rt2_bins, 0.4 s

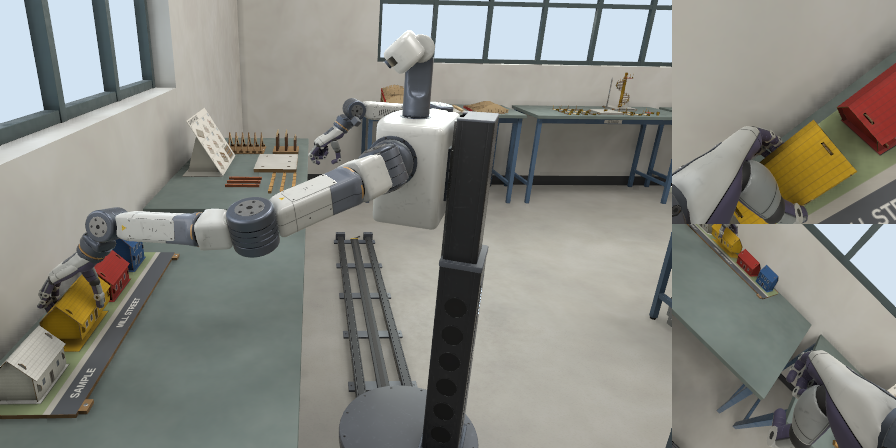R 432 -319 214, -1 0 -100, 83 56 0, 24, tips 16 19 106, 17 74 107, 6 43 74, -9 40 66, -21 39 59. L 669 591 80, -1 1 -100, -92 -39 1, 84, tips 15 2 124, 21 -96 125, 4 -97 125, -13 -97 122, -28 -104 102. Base. Camera -237 1339 673, 33 -87 -36, -93 -36 2

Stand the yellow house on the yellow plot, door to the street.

0 128 128 128 128 128 128 191 128 128 128 128 128 128 128 128 128 128 128 128 128 128 128 133 131 126 128 128 128 72 128 128 128 128 128 128 128 128 128 128 127 128 128 128 128 128 128 128
